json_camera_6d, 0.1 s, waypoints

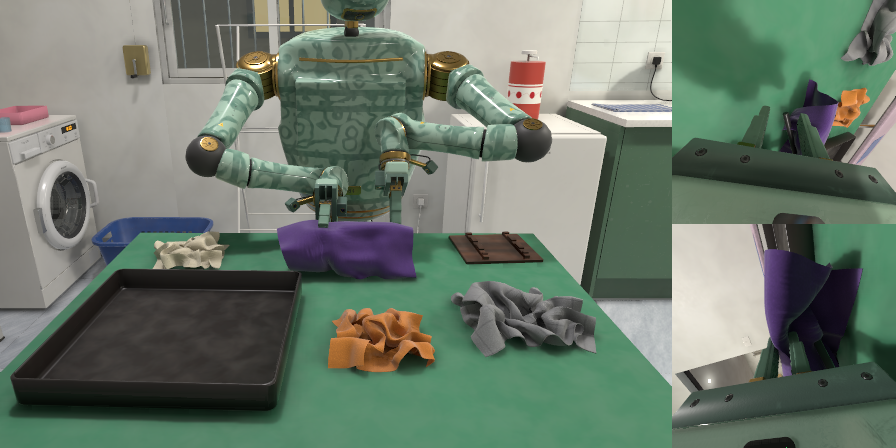R -25 9 1058, -5 51 -86, 0 86 51, 15. L 130 -4 1131, -2 98 -21, -3 -21 -98, 40. Base. Camera 479, -1 -93 -36
{"right": {"position": [-0.025, 0.009, 1.058], "rotation": [-0.999, -0.020, 0.042, 0.004, 0.861, 0.509], "gripper": 0.015}, "left": {"position": [0.130, -0.004, 1.131], "rotation": [0.999, 0.011, -0.037, -0.034, -0.210, -0.977], "gripper": 0.040}, "base": [0.000, 0.000, 0.000]}

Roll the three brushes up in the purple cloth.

{"right": {"position": [-0.024, -0.005, 1.053], "rotation": [-0.999, -0.018, 0.043, 0.006, 0.868, 0.496], "gripper": 0.012}, "left": {"position": [0.130, -0.005, 1.130], "rotation": [0.999, 0.010, -0.037, -0.035, -0.207, -0.978], "gripper": 0.040}, "base": [0.000, 0.000, 0.000]}
